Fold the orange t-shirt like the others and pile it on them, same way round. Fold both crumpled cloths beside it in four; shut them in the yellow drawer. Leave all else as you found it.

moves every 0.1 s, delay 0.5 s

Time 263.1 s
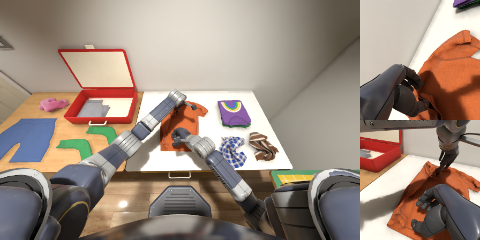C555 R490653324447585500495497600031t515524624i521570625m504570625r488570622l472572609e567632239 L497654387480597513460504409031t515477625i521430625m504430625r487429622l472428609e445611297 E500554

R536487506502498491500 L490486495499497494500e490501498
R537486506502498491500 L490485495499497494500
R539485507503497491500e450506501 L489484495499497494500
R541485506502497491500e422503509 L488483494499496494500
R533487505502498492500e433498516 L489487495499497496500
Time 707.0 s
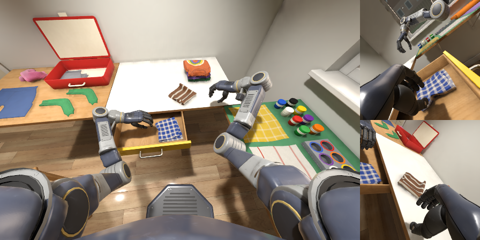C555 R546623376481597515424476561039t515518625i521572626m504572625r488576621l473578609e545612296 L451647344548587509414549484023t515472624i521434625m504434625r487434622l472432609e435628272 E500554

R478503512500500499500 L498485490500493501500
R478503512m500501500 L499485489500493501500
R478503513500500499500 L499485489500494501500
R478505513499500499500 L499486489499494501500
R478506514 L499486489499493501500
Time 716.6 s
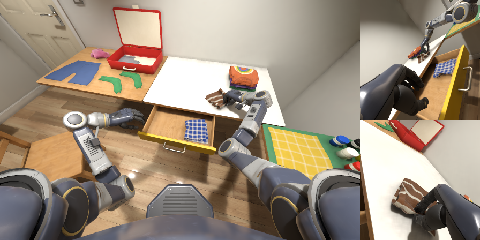C555 R571644385487596524452472583000t514537624i522550626m508552626r487548622l473549609e550617292 L447626331539590521421544458023t515472624i521434625m504434625r487434622l472432609e440632260 E500554

R500495498
R500493498501500500500
R500492499501500501500
R500492499501500501500
R500491499
R500491499
R500491500
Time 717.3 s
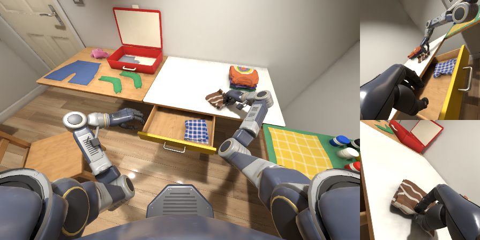C555 R571643385485596525452471583000t514537624i522550626m508552626r487547622l473549609e550617291 L447626331539590521421544458023t515472624i521434625m504434625r487434622l472432609e440632259 E500554

R500490500
R499488500
R499487500
R499487500
R499487500
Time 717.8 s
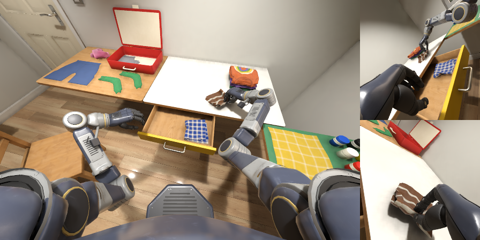C555 R571639385485595526452469582000t514537624i522550626m508552626r487547622l473549609e550616292 L447626331539590521421544458023t515472624i521434625m504434625r487434622l472432609e440632259 E500554

R499487500
R500491500
hold
hold
hold
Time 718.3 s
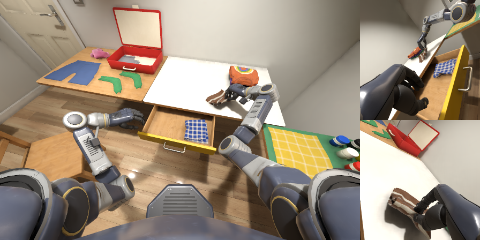C555 R570632385485595526452470583000t514537624i522550626m508552626r487547622l473549609e551615293 L447626331539590521421544458023t515472624i521434625m504434625r487434622l472432609e440632259 E500554

hold
R500495501
R500491503
R500489504499500499500
R499489503
R498488502499500499500
R498489502e498492507
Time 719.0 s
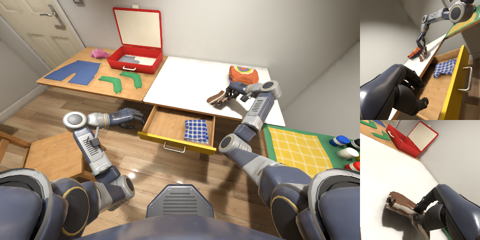C555 R570630386485595526452470583000t514537624i522550626m508552626r487547622l473549609e551614295 L447626331539590521421544458023t515472624i521434625m504434625r487434622l472432609e440632259 E500554

R498489502499500499500
R497489501
R496489501498500499500
R496488501
R496488500499499500500
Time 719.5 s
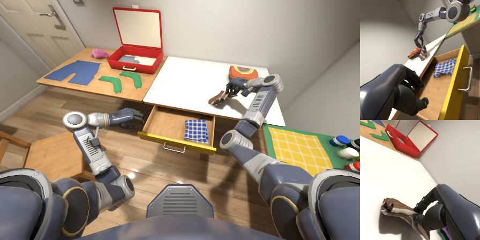C555 R570624388486596525452471583000t514537624i522550626m508552626r487547622l473549609e551611297 L447626331539590521421544458023t515472624i521434625m504434625r487434622l472432609e440632259 E500554

R495487500499497500500
R494487499499497499500
R494486498499497499500
R492485498499497499500
R492486497499497500500
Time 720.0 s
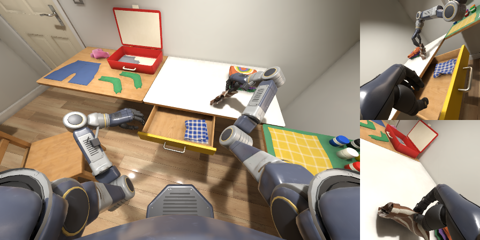C555 R568618389487597522452474584000t514537624i522550626m508552626r487547622l473549609e551608300 L447626331539590521421544458023t515472624i521434625m504434625r487434622l472432609e440632259 E500554

R491486496499496500500
R490487496500497499500
R489489496500497499500
R489491496499497500500
R488493496499497500500
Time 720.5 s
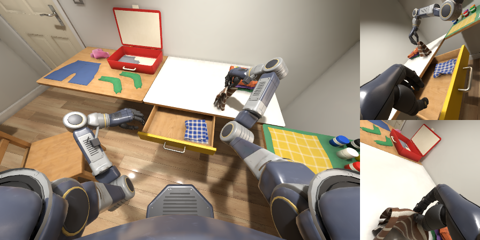C555 R565611388487597519447477581000t514537624i522550626m508552626r487547622l473549609e551604303 L447626331539590521421544458023t515472624i521434625m504434625r487434622l472432609e440632259 E500554

R488495495499496499500
R487497495499495499500
R485498494500495500500 L500500498
R483500493500495501500 L500500496
R481500491500494500500 L499500495
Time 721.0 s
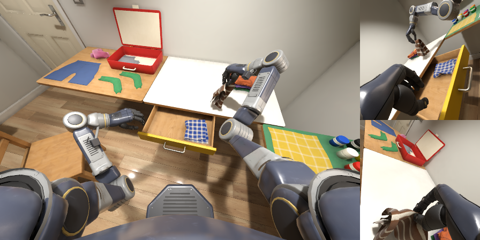C555 R560606387487598518442478579000t514537624i522550626m508552626r487547622l473549609e550602305 L447626331539590521421544458023t515472624i521434625m504434625r487434622l472432609e440632259 E500554

R480499490500494500500 L499500495
R478499489500494500500 L499500494
R476500489500494500500 L499500493
R476500489500494500500e487504496 L499500493
R475499488500494500500 L499500493500500499500
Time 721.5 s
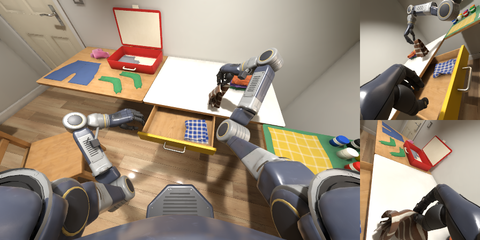C555 R551605384486598515435479573000t514537624i522550626m508552626r487547622l473549609e547602304 L447626330539590521421544458023t515472624i521434625m504434625r487434622l472432609e440632259 E500554

R474499487500494500500 L499500492
R473499488500495500500 L499500492
R473499488500495500500 L499501492
R474500488499494500500 L499501492
R474500489499494501500 L500500492501500500500
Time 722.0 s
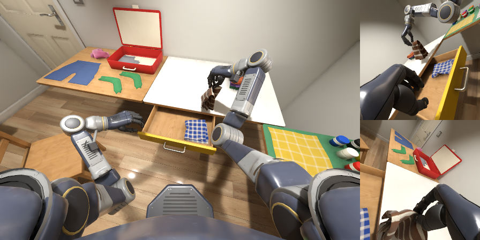C555 R538605378485598514427479565000t514537624i522550626m508552626r487547622l473549609e542605302 L446626327539590521421544458023t515472624i521434625m504434625r487434622l472432609e441633257 E500554

R474499490500494501500 L500500493
R475499491501494500500 L499501493
R475499491500495500500 L499501493500499500500
R475500491500495500500 L500501493500497499500
R474500491500495500500 L500501493500496499500
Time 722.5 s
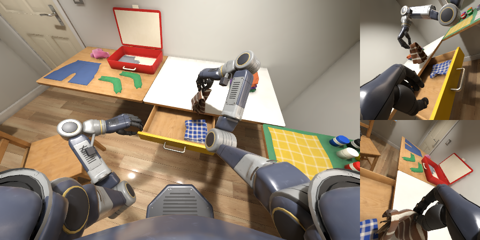C555 R523605372483598512420480557000t514537624i522550626m508552626r487547622l473549609e536607299 L446627323540589521421545458023t515472624i521434625m504434625r487434622l472432609e442633254 E500554

R474500491500495500500 L500501493500496500500
R474500491500495500500e488500495 L501501492500497500500
R473501491500496500500 L501501492500497500500
R473500492500496501500 L500501493500496500500
R473500492500495501500 L500501493500496500500
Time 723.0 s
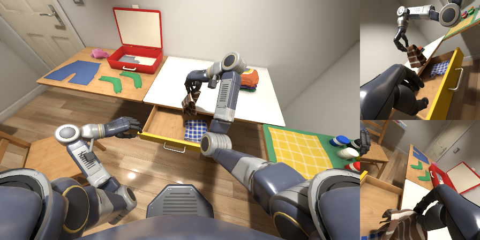C555 R509605368482598510415479549000t514537624i522550626m508552626r487547622l473549609e531609296 L445628320540589523423546456023t515472624i521434625m504434625r487434622l472432609e443634251 E500554

R473501492500495500500 L500501492501496500500
R473501493500496500500 L501501493501497500500
R474501494501496500500 L501501494500497500500
R474501495501495500500 L500501494500496500500
R476501496500495500500 L500501494500496499500
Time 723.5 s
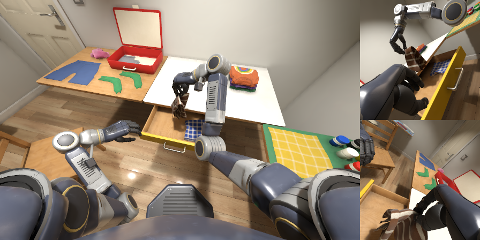C555 R494605363481598508411479541000t514537624i522550626m508552626r487547622l473549609e525609293 L445628316538589525426546450023t515472624i521434625m504434625r487434622l472432609e446634245 E500554

R477501497500495500500 L501501496500496499500
R477501499500496501500 L501501497500496500500
R478501501500496501500 L501500497500497500500
R480502502500497500500
R481501502
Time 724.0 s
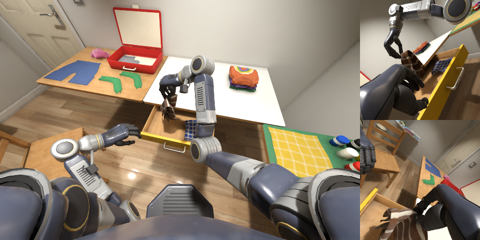C555 R479606360481598507408479533000t514537624i522550626m508552626r487547622l473549609e521609292 L445629313537589529430546446023t515472624i521434625m504434625r487434622l472432609e449634239 E500554

R480502502501499500500
R480502503
R481501503
R482502503e491492501
R482502503500499501500
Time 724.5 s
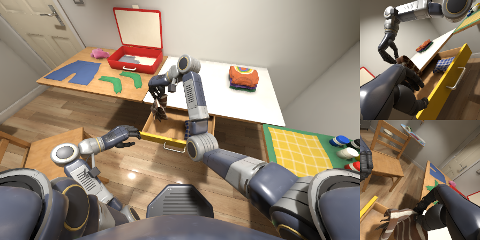C555 R467607361480598505406479527000t514537624i522550626m508552626r487547622l473549609e517605293 L445630312536588530433547442023t515472624i521434625m504434625r487434622l472432609e451634235 E500554

R482502503
R483502504
R483503504
R483503504501499500500
R483503504
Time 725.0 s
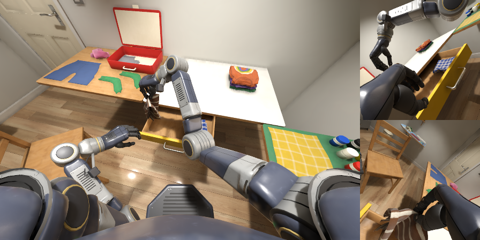C555 R455609363480598505406479526000t514537624i522550626m508552626r487547622l473549609e514601294 L445630312536588530433547442023t515472624i521434625m504434625r487434622l472432609e451634235 E500554

R484502505
R486502504
R492501502
R498500500
hold
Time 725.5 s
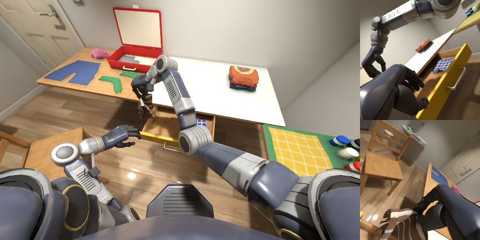C555 R445611366480598505405479524000t514537624i522550626m508552626r487547622l473549609e510596295 L445630312536588530433547442023t515472624i521434625m504434625r487434622l472432609e451634235 E500554

hold
R501499499500499500500
hold
hold
hold
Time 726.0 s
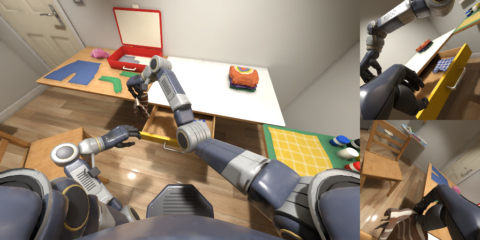C555 R440612368480598505405479524000t514537624i522550626m508552626r487547622l473549609e509592297 L445630312536588530433547442023t515472624i521434625m504434625r487434622l472432609e451634235 E500554

hold
hold
hold
hold
hold
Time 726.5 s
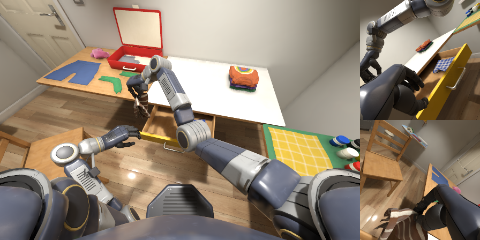C555 R440612368480598505405479523000t514537624i522550626m508552626r487547622l473549609e509591297 L445630312536588530433547442023t515472624i521434625m504434625r487434622l472432609e451634235 E500554

hold
hold
hold
hold
hold
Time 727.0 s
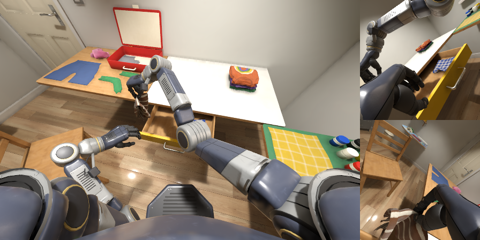C555 R440612368480598505405479523000t514537624i522550626m508552626r487547622l473549609e509591297 L445630312536588530433547442023t515472624i521434625m504434625r487434622l472432609e451634235 E500554

hold
hold
hold
hold
hold
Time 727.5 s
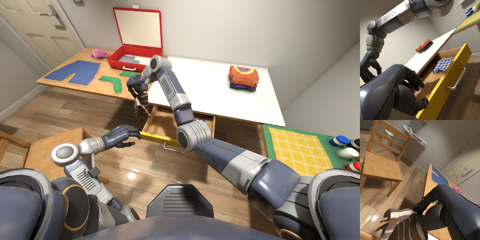C555 R440612368480598505405479523000t514537624i522550626m508552626r487547622l473549609e509591297 L445630312536588530433547442023t515472624i521434625m504434625r487434622l472432609e451634235 E500554

hold
Le503500502
hold
hold
Le503500503
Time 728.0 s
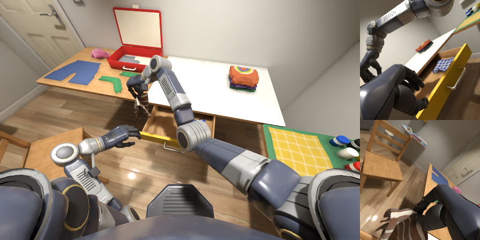C555 R440612368480598505405479523000t514537624i522550626m508552626r487547622l473549609e509591297 L445630312536588530433547442023t515472624i521434625m504434625r487434622l472432609e451634235 E500554

hold
hold
R501499499500502500500 L498497503498496496500t500509500i500492500m500491500r500491500l500491500
R501499499500503500500 L495495506495492492500t500517500i500483500m500484500r500485500l500484500
R501499499500503500500 L494495506493491490500m500485500r500485500
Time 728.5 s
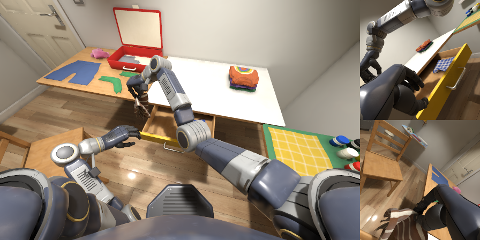C555 R440612368480598505405479523000t514537624i522550626m508552626r487547622l473549609e509591297 L445630312536588530433547442023t515472624i521434625m504434625r487434622l472432609e452634235 E500554

R501499499500503500500 L495495506493492490500m500491500
R501499499500503500500 L495495506493492490500l500497500
R501499498500504500500 L495495506493491490500
R501499498500504500500 L495496506494491491500
R501499498500503500500 L496496506494492491500
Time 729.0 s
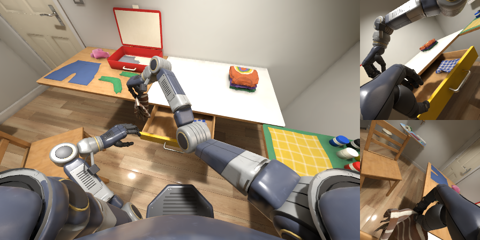C555 R440612368480598505406479526000t514537624i522550626m508552626r487547622l473549609e509592296 L444629314541587529442549435045t515483624i521423626m504423625r487423622l472420609e452634237 E500554

R501499499500503500500 L496495506493492490500
R501499499500503500500 L496495507493491490500
R501499499501503500500 L496496507494491491500
R501499499501504500500 L496497506494492491500
R501499499500504500500 L497496505493492490500
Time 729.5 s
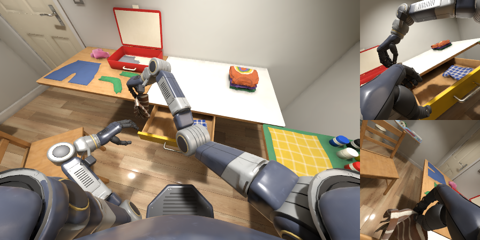C555 R440612368480598507408479533000t514537624i522550626m508552626r487547622l473549609e508594295 L441626317552582525462548421057t515489624i521417625m504418625r487417622l472415609e450634239 E500554

R501499499500503500500 L497496506493492490500
R501499499500503500500 L497497506494491491500
R501499499500503500500 L498497505494491491500
R501499498500503500500 L498497505496490490500
L498497505499489490500
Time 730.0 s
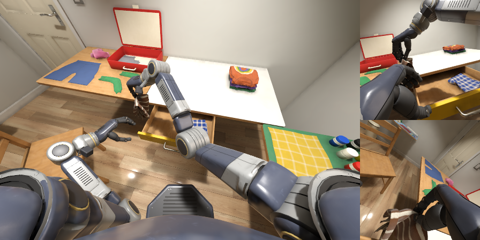C555 R440612368481598508410479539000t514537624i522550626m508552626r487547622l473549609e508596293 L439624321563574524484542411057t515489624i521417625m504418625r487417622l472415609e449634240 E500554

R501500499500502500500 L499497504501488491500e516499491
L499497504501487491500
R501499499500502500500 L499497505501487491500
L500497505501488491500
R501499499500502500500 L500497504501488491500
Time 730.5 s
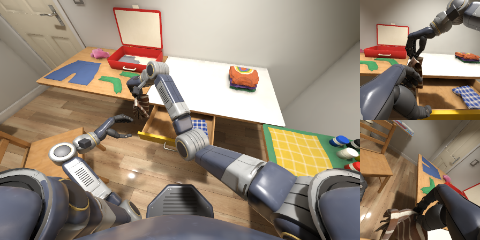C555 R440612368482598509412479544000t514537624i522550626m508552626r487547622l473549609e508597292 L437622325572563529508534406057t515489624i521417625m504418625r487417622l472415609e450634239 E500554

R501499499 L500498504501487491500
R501499499501502500500 L500498505501487491500
R501499499501502500500 L500498505501488491500
R500499499500502500500 L501498505500488491500
L501498505500487491500
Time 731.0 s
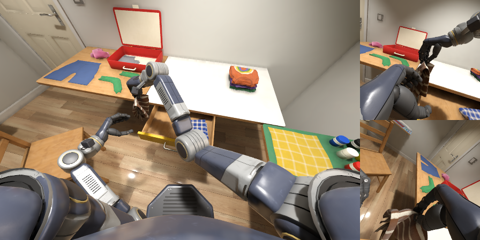C555 R440612368482598509414480546000t514537624i522550626m508552626r487547622l473549609e508598292 L436620329573551545533531411057t515489624i521417625m504417625r487417622l472415609e459632234 E500554

R501499499500502501500 L501498505501487491500
L501498504501488490500
R501499498500502500500 L502498504501488490500e519490496
L502498505501487491500e524488501
R501499499500502500500 L502498506500487491500e525488504
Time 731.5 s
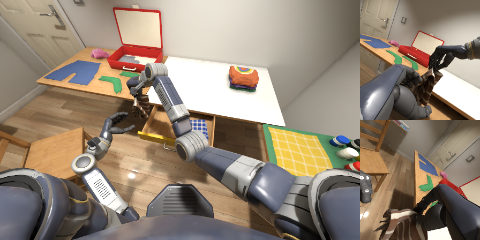C555 R440612368482598510416480550000t514537624i522550626m508553626r487547622l473549609e507599291 L436619333567537564560523424057t515489624i521417625m504417625r487417622l472415609e468629227 E500554

L502498506500488491500e522488503
R501499499500502500500 L502498506501488491500e519488500
L503498505501489491500e514490498
R500500498 L502499502500493495500e508495498
hold
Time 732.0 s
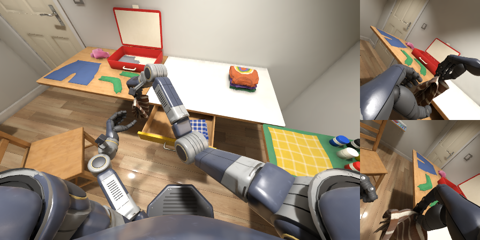C555 R440612368482598511417479552000t514537624i522550626m508553626r487547622l473549609e507599290 L436618337556525579580511441057t515489624i521417625m504417625r487417622l472415609e479623224 E500554

hold
hold
hold
hold
R502498499
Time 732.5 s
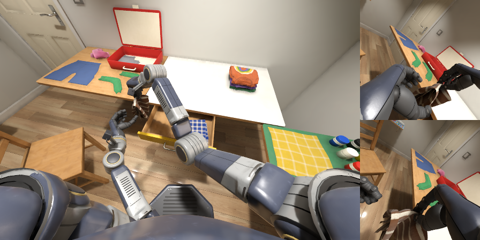C555 R440612368482598511419479554000t514537624i522550626m508553626r487547622l473549609e507600290 L436617340543518588590500456057t515489624i521417625m504417625r487417622l472415609e487618224 E500554

hold
hold
R501500499 L501499499
hold
hold
hold
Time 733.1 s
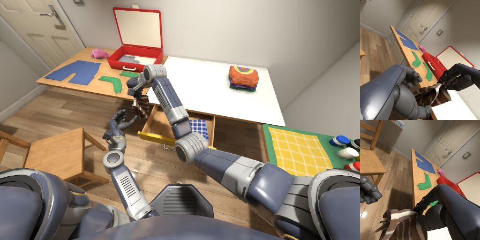C555 R440612368483598511419479554000t514537624i522550626m508553626r487547622l473549609e507600290 L436617340543518588590500456057t515489624i521417625m504417625r487417622l472415609e487618224 E500554

L502499505
L503499511
L503499513
L504499512
L504498512
L503498512
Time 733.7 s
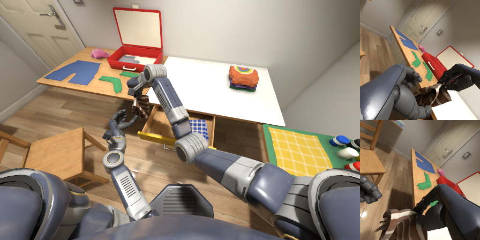C555 R440612368483598511419479554000t514537624i522550626m508553626r487547622l473549609e507600290 L436617340543518588590500456057t515489624i521417625m504417625r487417622l472415609e487618224 E500554

L503499512
L503498512
L504498513
L504499513
L503498512
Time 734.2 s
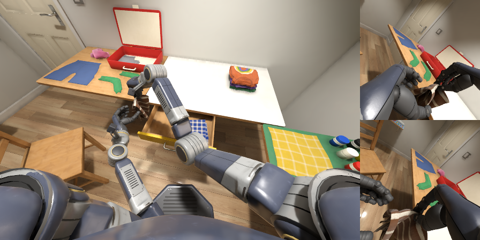C555 R440612368483598511419479554000t514537624i522550626m508553626r487547622l473549609e507600290 L437617347544518588590500456057t515489624i521417625m504417625r487417622l472415609e486620229 E500554

L503498511
L502499506
hold
hold
hold
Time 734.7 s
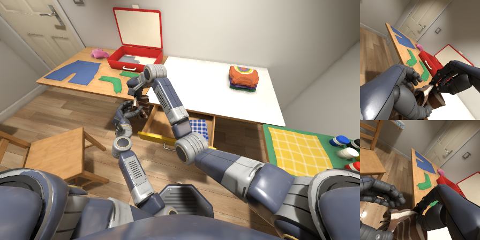C555 R440612368483598511419479554000t514537624i522550626m508553626r487547622l473549609e507600290 L439616354544518588590500456057t515489624i521417625m504417625r487417622l472415609e486622235 E500554

hold
hold
L501500499
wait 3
Lt500490500i500508500m500508500r500509500l500509500
Lt500487500i500512500m500512500r500512500l500512500
Lt500487500i500512500m500512500r500512500l500512500
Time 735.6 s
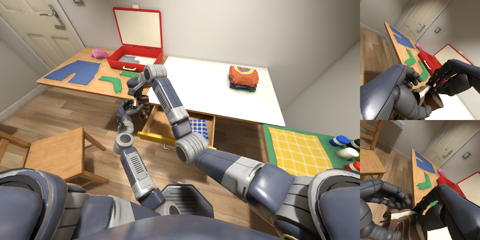C555 R440612368483598511419479554000t514537624i522550626m508553626r487547622l473549609e507600289 L439616358543518588590500456057t515489624i521417625m504417625r487417622l472415609e486622238 E500554

Lt500490500i500513500m500512500r500513500l500512500
Lt500491500i500512500m500512500r500512500l500512500
Lt500491500i500506500m500505500r500506500l500505500
Lt500497500i500505500m500505500r500504499l500504500
Lt500497500
Lt500495498i500505498m500503499r500506500l500507500
Lt502482494i500512496m500506498r500506500l500507500
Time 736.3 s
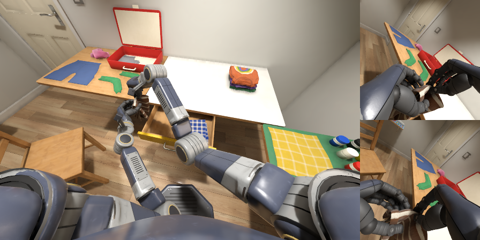C555 R440612368483598511419479554000t514537624i522550626m508553626r487547622l473549609e507600290 L440616358544518588590500456030t515476624i521430626m504431626r487431622l472429609e486622238 E500554

Lt502475491i499515495m500507497r500506500
Lt502483494i499512497
Lt501491497i499510497m500504499l500501500
Lt501495498i500509497r500502500l500502500
Lt500498500i500507498m500503500
